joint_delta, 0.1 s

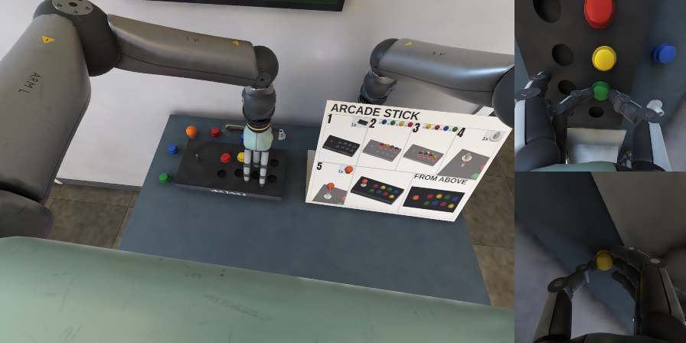R joints 89 19 -121 56 -61 16 -23, 659 -223 829, 1 1 -100, -90 43 -1, 23, tips 0 -13 146, 23 25 147, 0 28 150, -23 25 147. L joints 91 16 -112 89 -68 1 -18, 526 62 860, 0 0 -100, 100 -1 0, 19, tips 0 20 144, 23 -77 145, 0 -16 146, -23 -85 142. Torso joints 768. Base. Head 8 60. Camera 123 8 1478, 49 7 -87, 14 -99 0

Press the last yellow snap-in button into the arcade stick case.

R498500500500501500500484t500512495i500500500m500494499r500500500 L501501500502500498501485t500489496i500500500m500517493r500497498 B500500500 E500499
